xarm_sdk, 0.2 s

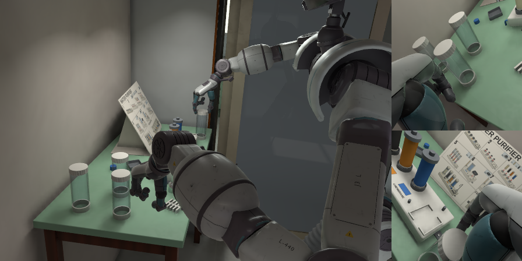R 549 -644 160, 0 0 -100, 87 50 0, 32, tips 21 21 153, 21 94 154, 8 54 85. L 561 251 134, 0 0 -100, -85 53 0, 18, tips 24 -31 133, 25 -86 136, 9 -54 93. Base. Camera 315 1028 663, 15 -93 -34, -98 -18 6
right.set_servo_cartesian([548.7, -643.7, 159.9, -179.8, -0.1, 119.7])
right.set_gripper_position(232)
right.move_thumb(21.2, 21.3, 153.1)
right.move_index(21.4, 94.1, 154.5)
right.move_middle(8.3, 54.3, 84.8)
left.set_servo_cartesian([561.3, 251.0, 133.6, -179.9, 0.0, -122.1])
left.set_gripper_position(129)
left.move_thumb(23.9, -31.3, 133.3)
left.move_index(25.5, -85.6, 135.5)
left.move_middle(8.9, -54.0, 92.9)
base.move(0.0, 0.0, 0.0)

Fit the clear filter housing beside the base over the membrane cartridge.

right.set_servo_cartesian([548.9, -643.9, 159.1, -179.8, -0.1, 119.7])
right.set_gripper_position(124)
right.move_thumb(23.2, 45.3, 149.1)
right.move_index(24.4, 71.1, 150.5)
right.move_middle(9.3, 54.3, 80.8)
left.set_servo_cartesian([561.7, 250.9, 133.7, -180.0, 0.0, -122.1])
left.set_gripper_position(131)
left.move_thumb(24.4, -31.2, 133.3)
left.move_index(25.2, -85.1, 134.8)
left.move_middle(8.9, -54.0, 93.0)
base.move(0.0, 0.1, 0.0)
